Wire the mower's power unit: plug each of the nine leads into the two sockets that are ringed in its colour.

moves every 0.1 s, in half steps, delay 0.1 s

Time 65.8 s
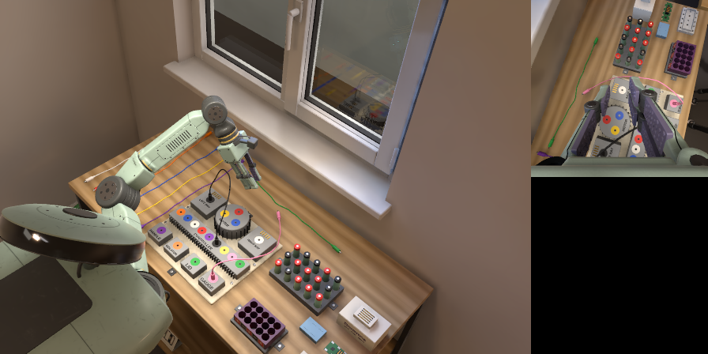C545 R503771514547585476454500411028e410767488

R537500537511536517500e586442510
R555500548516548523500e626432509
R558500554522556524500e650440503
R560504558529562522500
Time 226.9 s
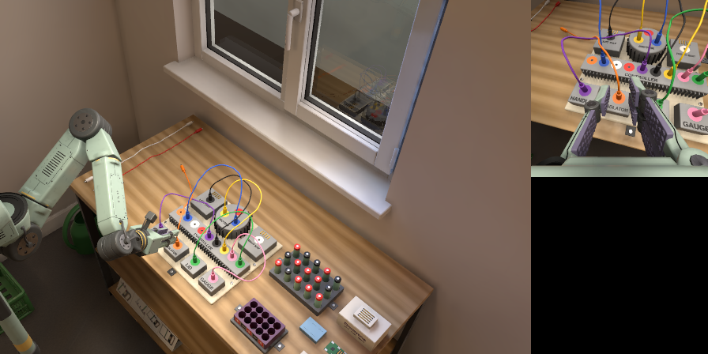C545 R440808490541564565585500447028e386741529

R499380518492524505500e404508547
R500382526491526507500e407514543
R501394542491534509500e402534547
R499410564489542511500e398564553
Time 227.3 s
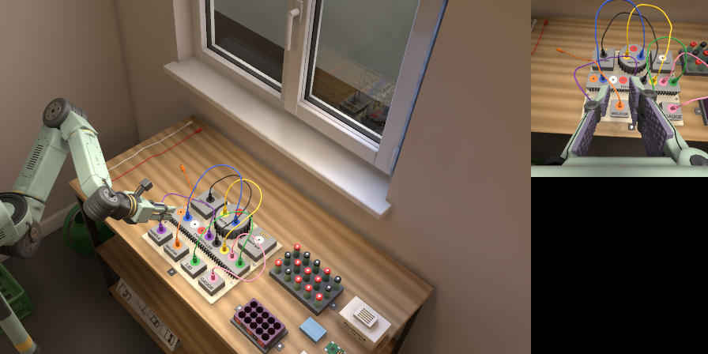C545 R439779495550571549570500429028e360742541

R499442592489550515500e398594555
R500470612489556519500e409608546
R500488618491556519500e427604533
R499496620493556520500e457584519
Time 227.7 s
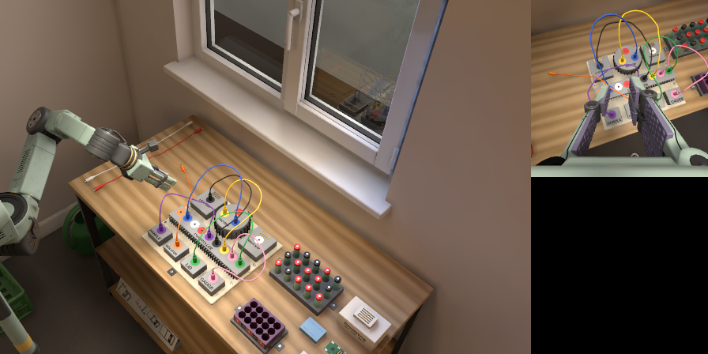C545 R439771514554580525543500409028e344758549

R500500618494558522500e483560511
R500502614496558522500e498524504
R500510614500558522500e500486498
R498518612504556522500e503454492
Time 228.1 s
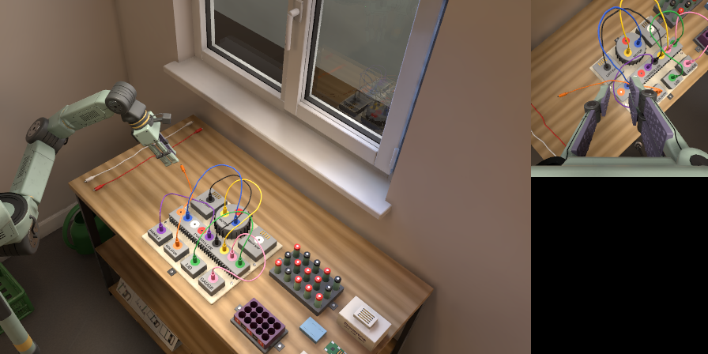C545 R439771540545589499500499400028e339771552

R499538602506554523500e513454491
R499558594509554521500e523466494
R500576580511550519500e530494498
R499588570511546517500e532504500
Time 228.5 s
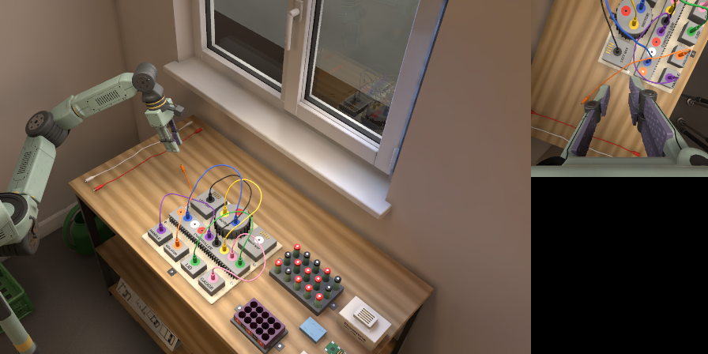C545 R438781561528595487461499408028e342763551

R499598566513546515500e528504500
R499596564515544513500
R499598566515544513500
R499598564515546513500
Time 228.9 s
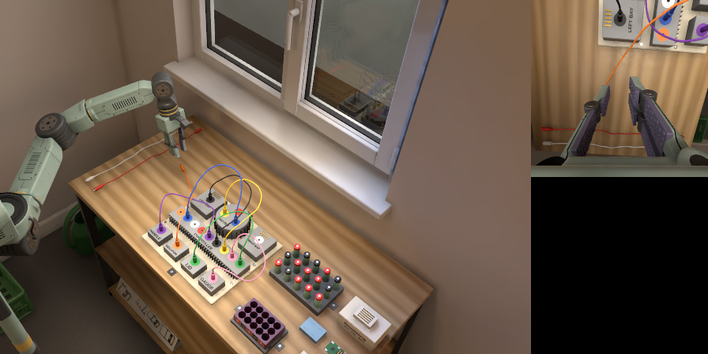C545 R438804578511599489430500429028e351767551

R500596562515544511500
R498596560517542511500
R499594548516534507500
R500584534512524505500
